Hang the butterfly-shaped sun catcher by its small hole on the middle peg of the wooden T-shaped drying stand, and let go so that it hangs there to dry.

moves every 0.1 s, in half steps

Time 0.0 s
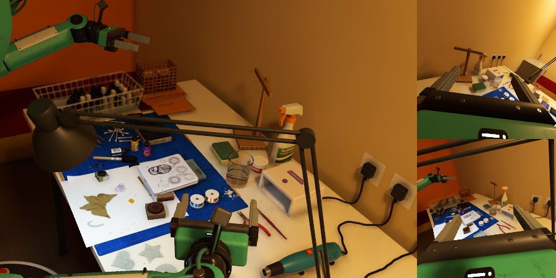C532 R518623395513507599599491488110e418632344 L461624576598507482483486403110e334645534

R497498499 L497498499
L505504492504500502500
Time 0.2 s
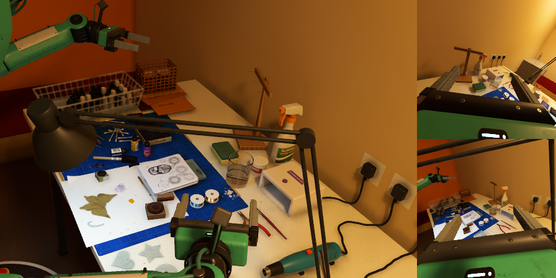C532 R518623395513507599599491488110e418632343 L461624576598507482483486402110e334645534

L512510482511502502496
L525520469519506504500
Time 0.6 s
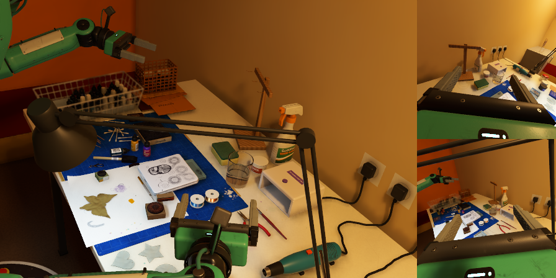C532 R518623395513507599599491488110e418632343 L468630568597515479479502402103e335645536

L547546429541514512496
L542548425544518512500
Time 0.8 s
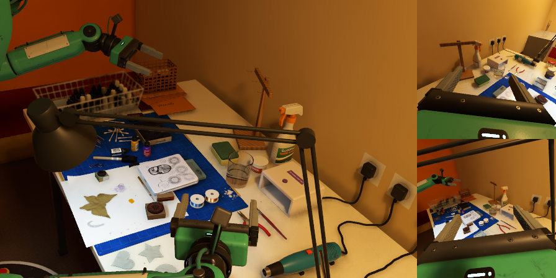C532 R518623395513507599599491488110e418632343 L474635560595523477473516405099e337646538

L536548424544520512497
L529548427543522511500
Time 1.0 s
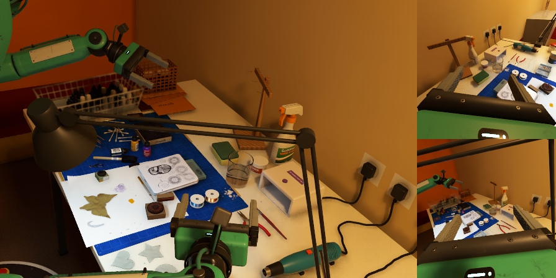C532 R518623395513507599599491488110e418632343 L478641552591531474465530411096e339646541

L523548428541526509496
L515546431541528509500
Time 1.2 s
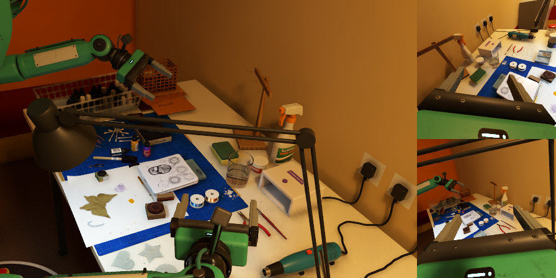C532 R518623395513507599599491488110e418632343 L481646544588538471455542421092e342646543

L510544431540528507497
L503544431538530507500
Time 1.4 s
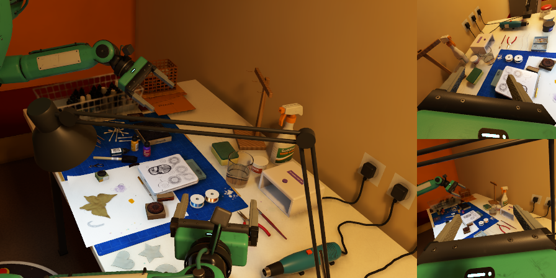C532 R518623395513507599599491488110e418632343 L482650538584544469448550430089e344646546

L499542432538532507496
L492540433537534505500
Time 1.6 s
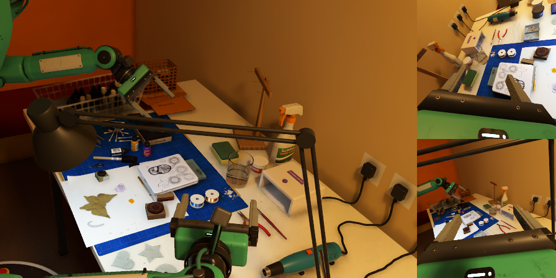C532 R518623395513507599599491488110e418632343 L482656529578552465438559449085e346646549

L489540436537536505497
L483540437534536504500
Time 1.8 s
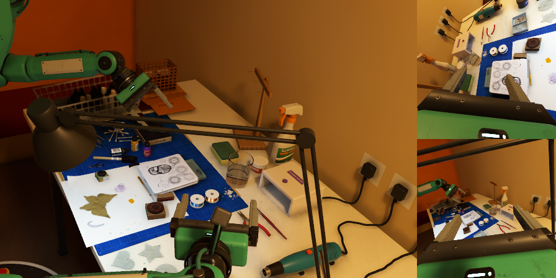C532 R518623395513507599599491488110e418632343 L481661522572559463431564467082e349646552

L480538439531536504496
L474538441530538502500
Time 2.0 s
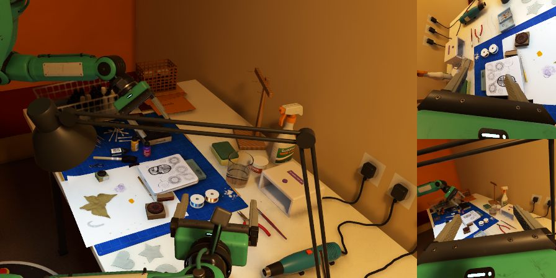C532 R518623395513507599599491488110e418632343 L478665515566564461427566484078e351645555

L470536443532540501497
L469536444530540502500
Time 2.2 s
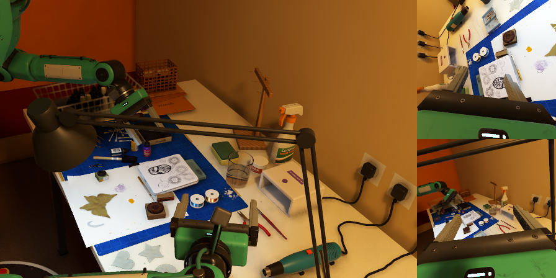C532 R518623395513507599599491488110e418632343 L476668510561568459426567499075e353643559

L465534446530540502496
L462534449529540500500
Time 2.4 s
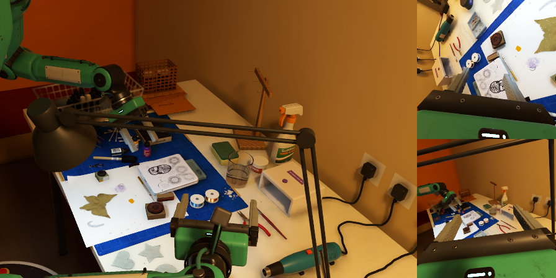C532 R518623395513507599599491488110e418632343 L473673504555573459426565518071e356643562

L458534451527542501497
L458534453525542503500
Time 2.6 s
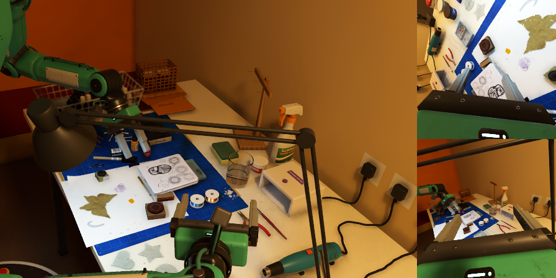C532 R518623395513507599599491488110e418632343 L468677499548578459430562536068e359642565

L457532456525542503500e544494527
L454532458525542503500e546496523
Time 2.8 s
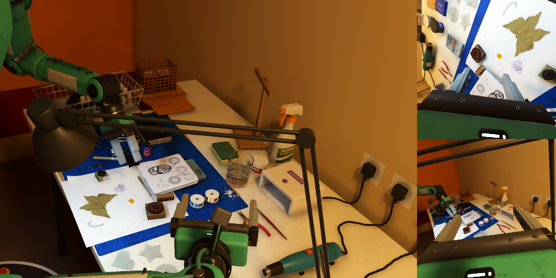C532 R518623395513507599599491488110e418632343 L463681493539583460439556556068e363641568

L452530459525542503500
L452528462527542504500
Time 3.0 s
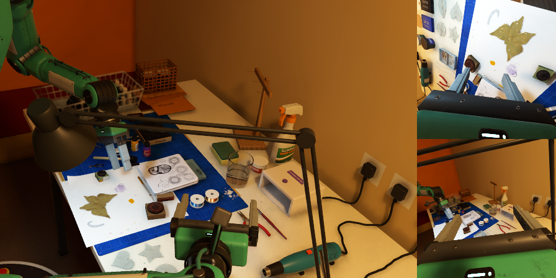C532 R518623395513507599599491488110e418632343 L459684490534586462446551567068e368641569

L452528467527542504500
L452528469526542507500
